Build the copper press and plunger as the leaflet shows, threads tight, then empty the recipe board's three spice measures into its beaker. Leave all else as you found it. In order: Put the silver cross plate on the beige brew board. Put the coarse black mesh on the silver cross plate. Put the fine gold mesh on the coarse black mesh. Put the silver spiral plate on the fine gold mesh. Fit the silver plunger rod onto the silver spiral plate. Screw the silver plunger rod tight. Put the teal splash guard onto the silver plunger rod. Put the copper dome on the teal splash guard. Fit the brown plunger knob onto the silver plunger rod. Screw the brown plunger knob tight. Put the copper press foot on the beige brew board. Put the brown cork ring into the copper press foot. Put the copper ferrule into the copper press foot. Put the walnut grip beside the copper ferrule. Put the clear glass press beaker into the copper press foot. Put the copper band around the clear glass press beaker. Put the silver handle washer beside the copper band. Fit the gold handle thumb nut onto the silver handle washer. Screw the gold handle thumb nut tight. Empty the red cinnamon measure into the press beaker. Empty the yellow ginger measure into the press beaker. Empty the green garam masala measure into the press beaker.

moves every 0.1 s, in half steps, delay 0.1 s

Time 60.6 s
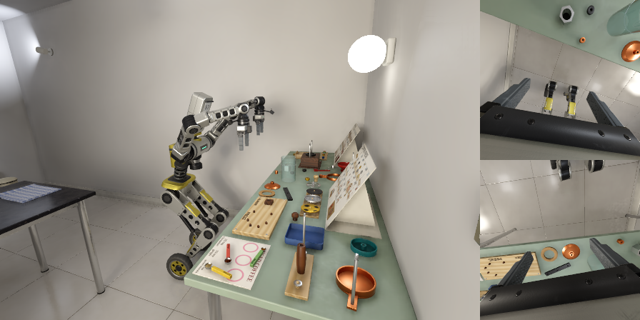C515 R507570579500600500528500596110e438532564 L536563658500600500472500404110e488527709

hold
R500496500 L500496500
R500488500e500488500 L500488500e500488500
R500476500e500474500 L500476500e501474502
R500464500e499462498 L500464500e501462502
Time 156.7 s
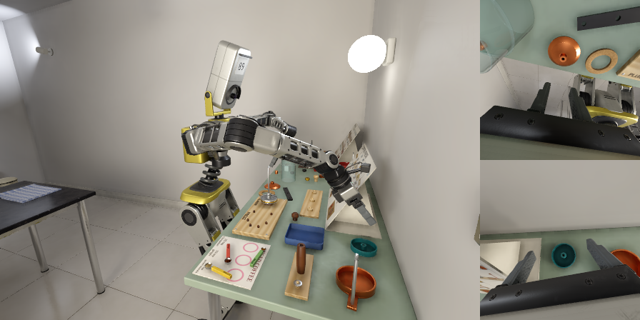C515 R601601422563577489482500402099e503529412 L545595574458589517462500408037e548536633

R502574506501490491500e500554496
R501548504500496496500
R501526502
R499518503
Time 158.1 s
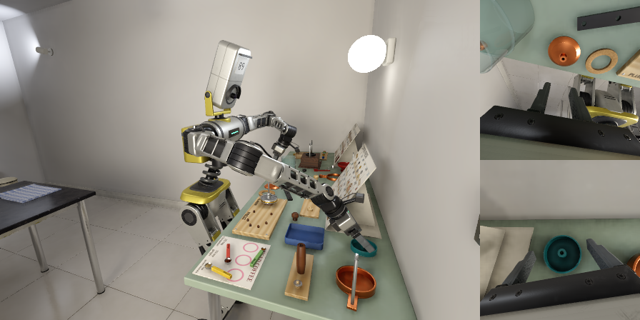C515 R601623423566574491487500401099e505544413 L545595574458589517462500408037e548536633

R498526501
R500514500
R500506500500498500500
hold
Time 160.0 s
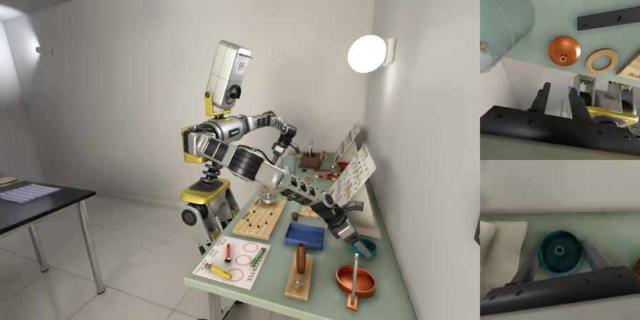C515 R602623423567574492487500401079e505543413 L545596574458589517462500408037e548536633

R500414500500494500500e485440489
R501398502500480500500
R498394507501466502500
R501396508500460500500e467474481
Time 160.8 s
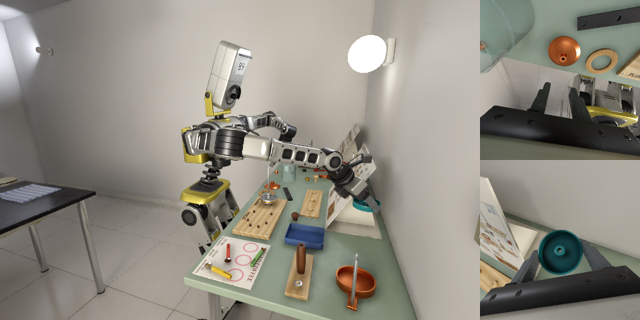C515 R600582425564574520530500405079e494530407 L545595574458589517462500408037e548536633

R455412565500428500500
R439436584500428500500
R428464595500432500500
R421486600500438500500
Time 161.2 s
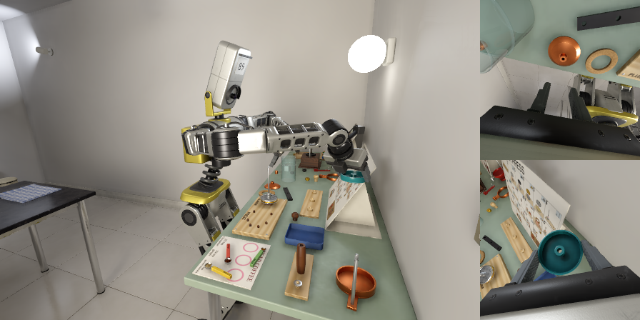C515 R590565440546574549573500432079e493529406 L545595574458589517462500408037e548536633

R420498603500442500500
R417502601501444502500e500500500
R417504601501444502500
R419504599498444501500
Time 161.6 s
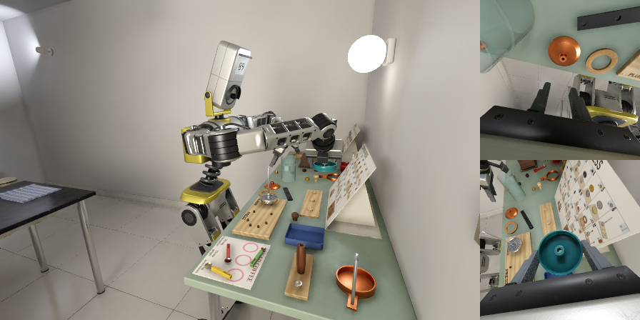C515 R572563461522574563595500468079e492530405 L545596574458589517462500408037e548536633

R419506599498444501500
R418504597500444500500
R418502597501446502500e533496519
R423506588501448502500
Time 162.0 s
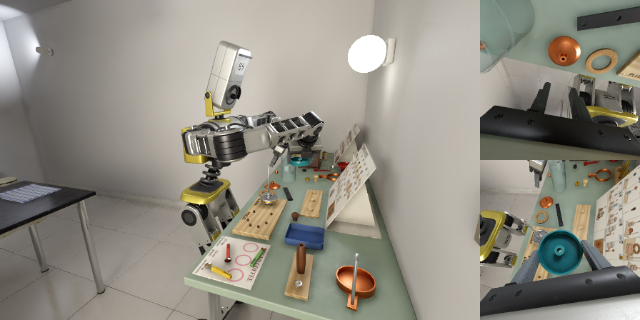C515 R555564482495575566600499509079e497530408 L545595574458589517462500408037e548536633

R432514578500454500500
R448522559500466500500
R473528530500482500500
R493530509
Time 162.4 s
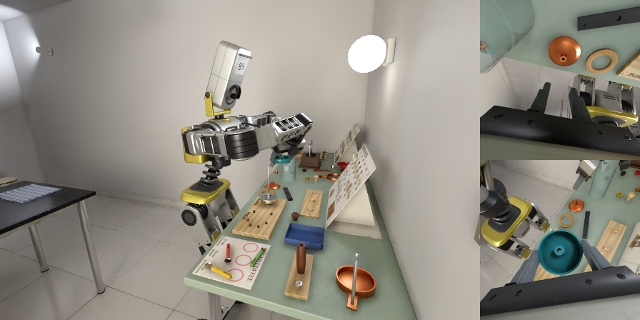C515 R542567497475575562593500538079e504532413 L545595574458589517462500408037e548536633

R500524500
R500514500
hold
hold
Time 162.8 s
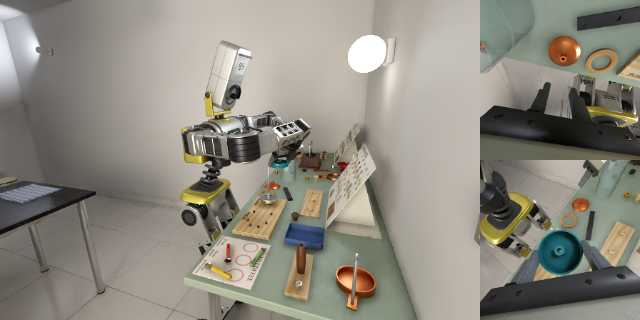C515 R541572497475575562592500539079e504534412 L545595574458589517462500408037e548536633

hold
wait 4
R494500511
R484502524
R475502536
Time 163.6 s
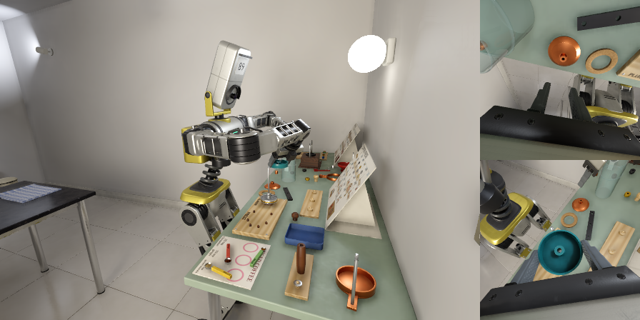C515 R541572498475575562592500538079e505533413 L545595574458589517462500408037e548536633

R473502541e510488509
R472502543501498502500
R471502541
R475504536
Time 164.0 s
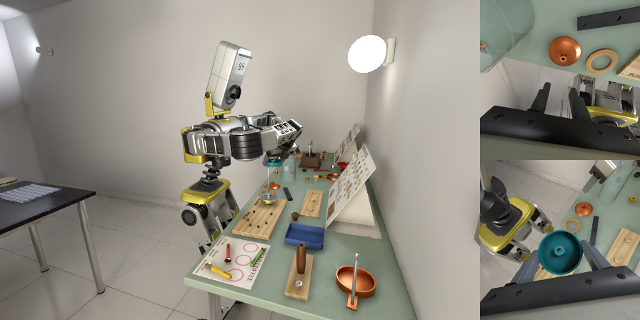C515 R535572507474574561592500539079e507532415 L545595574458589517462500408037e548536633

R482506526
R491508514
R497506503
R500504500
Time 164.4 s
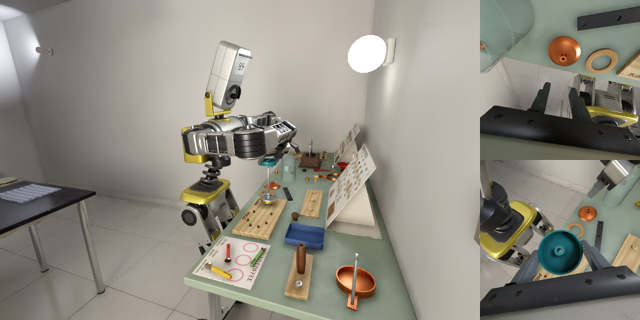C515 R532574512474574561592500539079e509532416 L545595574458589517462500408037e548536633

hold
hold
hold
R499502498
R499504498
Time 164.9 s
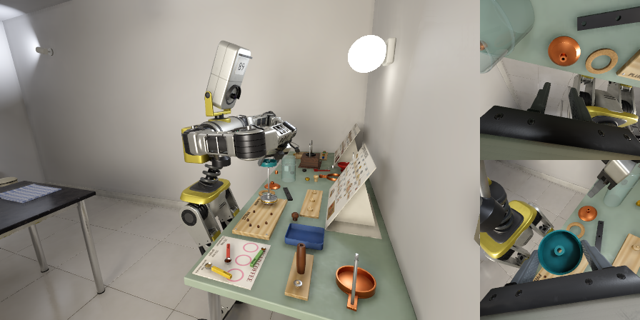C515 R532574512474574562592500539079e509532416 L545595574458589517462500408037e548536633

R500508500
R500512500
R500516500
R500516500
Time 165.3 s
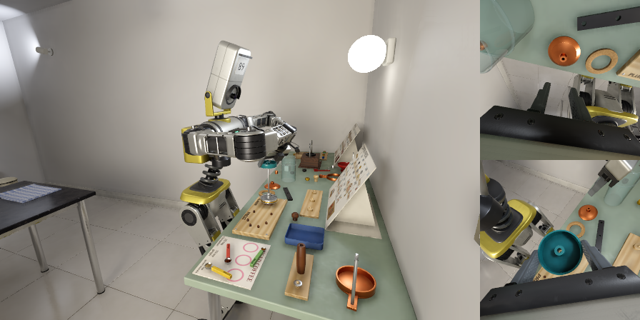C515 R532577512474574562592500539079e509534416 L545595574458589517462500408037e548536633

R500510500
R500504500
hold
hold
R500520500
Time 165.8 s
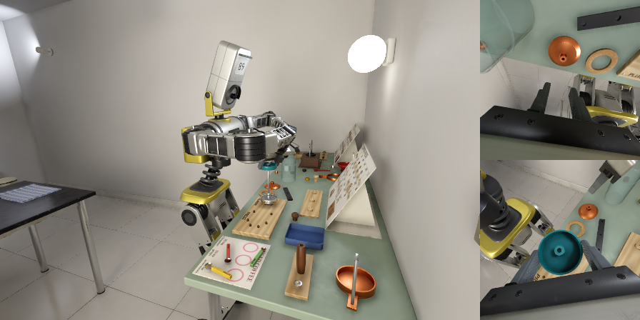C515 R532578512474574562592500539079e509534416 L545595574458589517462500408037e548536633

R500544500
R500562500
R500570500
R500576500e504530505
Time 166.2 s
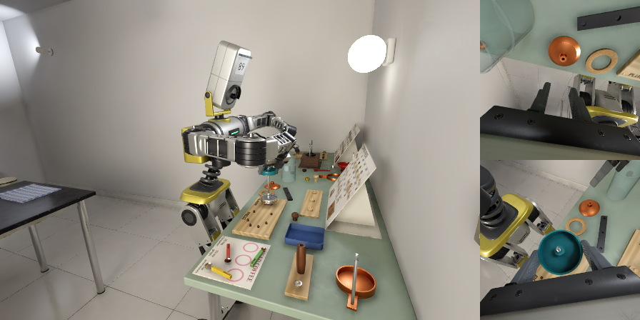C515 R532588512474574562592500539079e509541416 L545595574458589517462500408037e548536633

R500576500e501532504
R500570500e503534507
R500562500
R500544500
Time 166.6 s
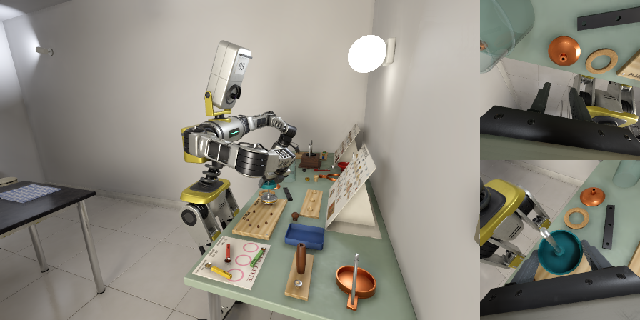C515 R532604512474574562592500539079e510548418 L545595574458589517462500408037e548536633

R500526500
R500514500
R500508500
hold
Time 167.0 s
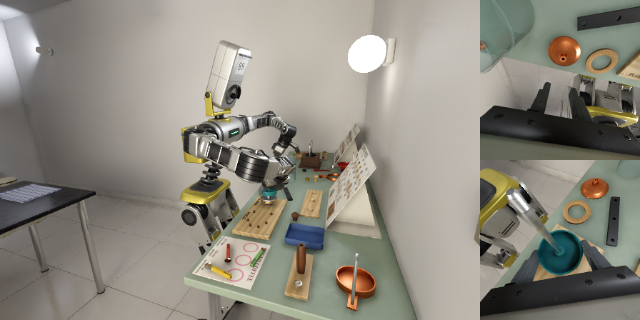C515 R532609512474574562592500539079e510550418 L545595574458589517462500408037e548536633

hold
R498504501500500500513
hold
hold
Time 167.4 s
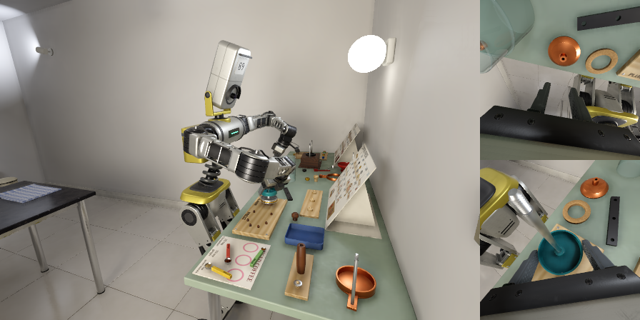C515 R532609512474574562592500539092e509550418 L545596574458589517462500408037e548536633

R500498500
hold
hold
R500496500
R500484500
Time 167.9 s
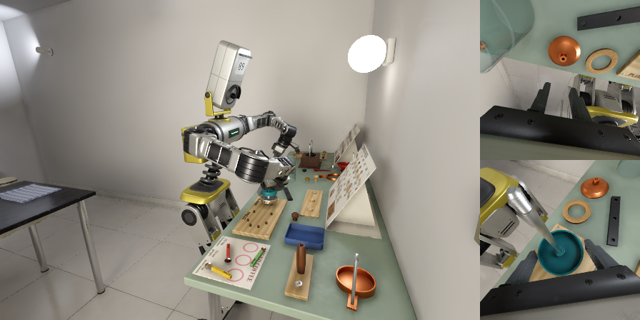C515 R532609512474574562592500539092e510550418 L545595574458589517462500408037e548536633

R500466500
R500434500
R500406500
R500390500
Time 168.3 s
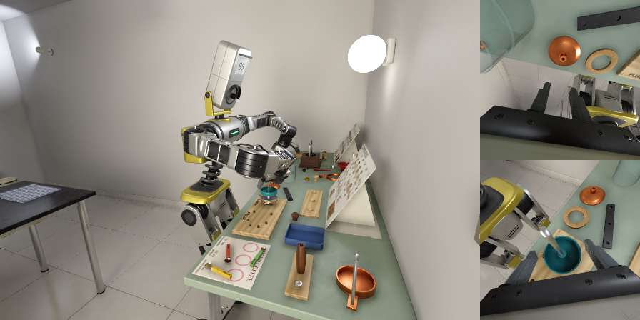C515 R532596512474574562592500539092e509544417 L545595574458589517462500408037e548536633

R500390500e499438496 Le498500501
R500402500
R498420501
R500444500
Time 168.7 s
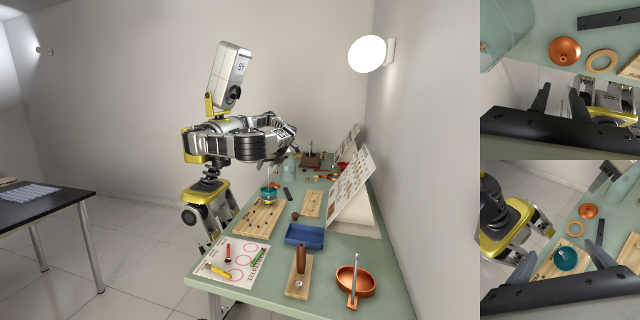C515 R531575512474575561592500539092e508532416 L545595574458589517462500408037e548536633

R500466500
R501484502
hold
hold
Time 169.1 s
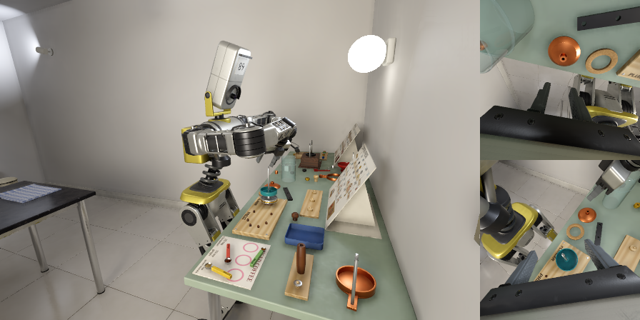C515 R532570512474574562592500539092e508530416 L545595574458589517462500408037e548536633

R500500500
L500502500
L500516500
L500534500
L501548502
L501556502
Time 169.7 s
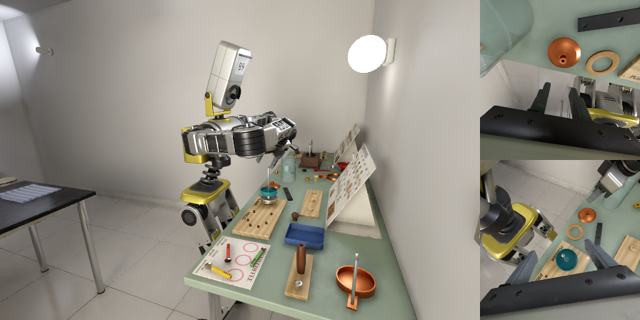C515 R532570512474574562592500539092e508530416 L545600574458589517462500408037e549537633

L501558502500500500500
L500558500
L498560501e518506484
L498558501500500500500e517508483
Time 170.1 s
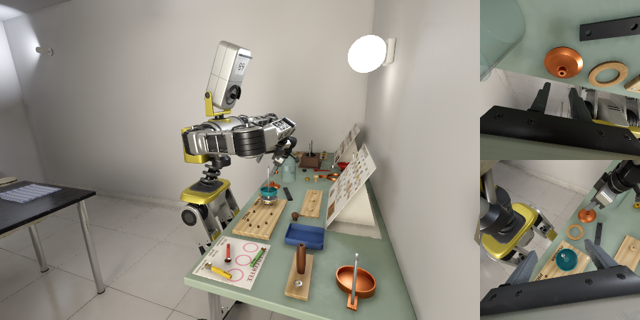C515 R532570512474574562592500539092e508530416 L545613574458589517462500408037e552539630

L501546502
L501532502
L500518500
L500510500
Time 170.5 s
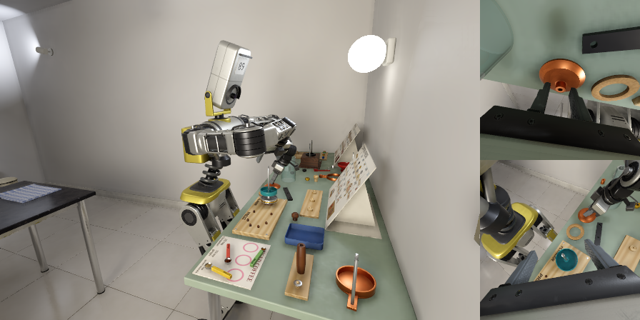C515 R532570512474574562592500539092e508530416 L544622575458589517462500408037e554541628

hold
hold
L499500498500500500463
hold
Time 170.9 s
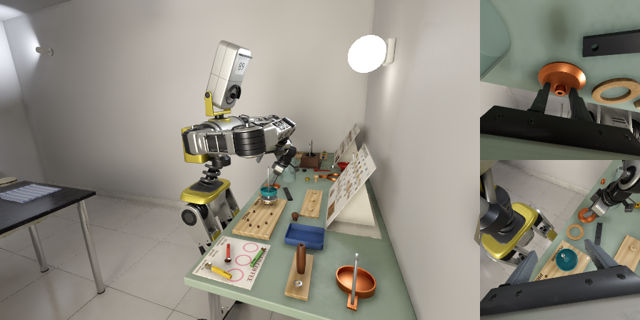C515 R532570512474574562592500539092e508530416 L544623575458589517462500408036e554541628

L500502500
hold
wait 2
R514514469488518496494 L501478502
R529530437476536494485 L500452500
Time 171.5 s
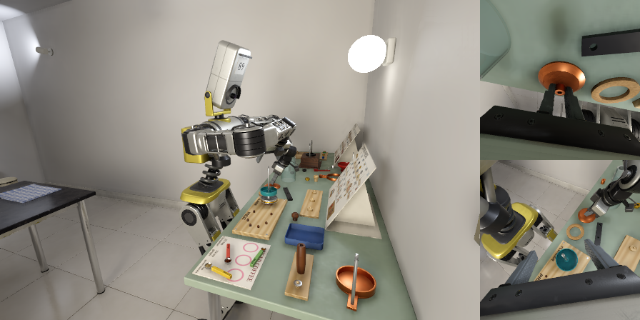C515 R532570511475575561593500538090e507529415 L545622574458589518462500408019e554541629

R537542408467550494500 L498424494500498500500
R544550392459556495491 L496410484500494500500
R544554384456560498500 L491408461500488500500
R542554382456562502490e474466493 L485410435501480502500e531468470
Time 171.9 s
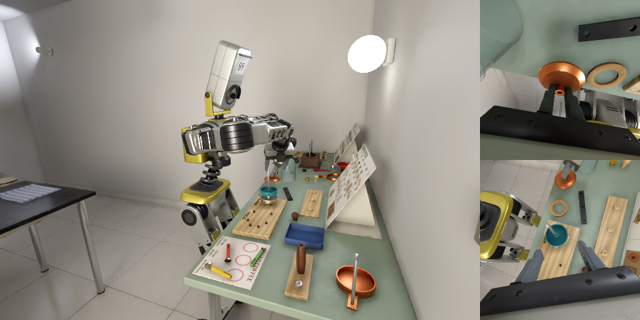C515 R540580491499590544600501501068e496523409 L544606572458589516465500406019e552537631

R541552381456562509500e490470502 L480412417501476502500
R540548383458560512495e506478510 L479416409500472500500
R531542398463552515500 L479418407500472500500
R523534416471544514497 L479416407501472502500
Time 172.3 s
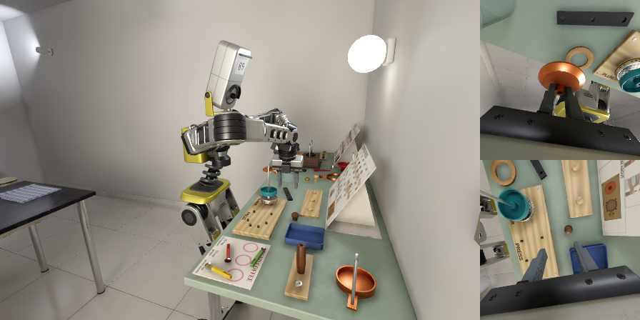C515 R549591466506599514590501457053e496519410 L540587554456589508482501402019e561529620

R516524442480532510500 L479416407499472503500
R509516464488520507500 L480418405498470501500e526446436
R506508483493508505500 L481426409498472501500e519442432
R502504493496502501500 L481440415498474501500
